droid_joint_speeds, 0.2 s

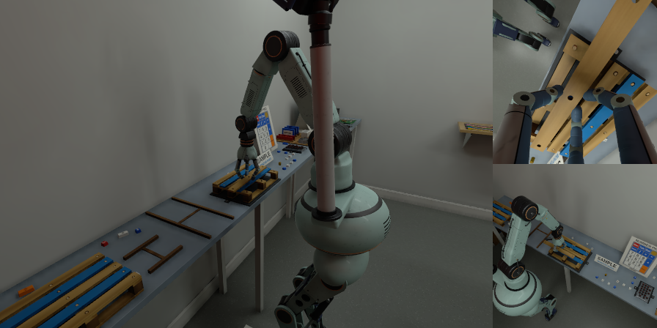R joints 8 21 128 3 24 -12, 358 -48 898, -1 1 -100, 100 2 -1, 31, tips 0 -28 147, 17 13 144, -16 13 144. Torso joints 291. Base. Camera -295 965 1433, 51 -78 -37, -84 -54 -2

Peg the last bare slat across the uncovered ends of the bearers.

[0.49, 0.04, 0.07, 0.08, -0.04, -0.56, 0.89, 0.000, 0.000, 0.000, 0.000, 0.000, 0.000, 0.000, 0.000, 0.000, 0.000, 0.000, 0.000, 0.00]
